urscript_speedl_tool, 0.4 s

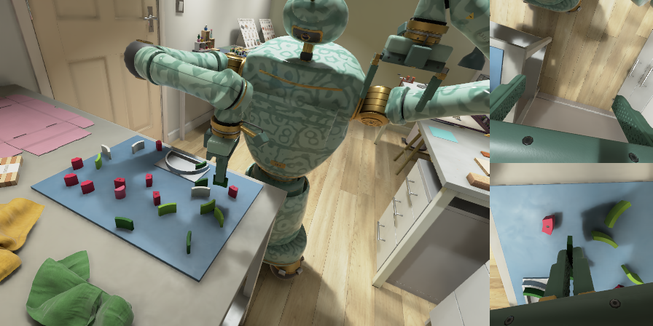R -5 372 492, 0 100 0, -23 0 -97, 6. L 355 141 545, 0 100 0, 94 0 -34, 110. Base. Camera 1218, 8 55 83, 99 -15 0

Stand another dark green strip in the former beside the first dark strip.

speedl(in_tool([-0.061, -0.032, 0.000, 0.00, 0.01, 1.42]), a=5) # right
rq_move(247) # right
speedl(in_tool([0.000, 0.000, 0.000, 0.00, 0.00, 0.00]), a=5) # left
rq_move(0) # left
set_base([0.000, 0.000, 0.000])
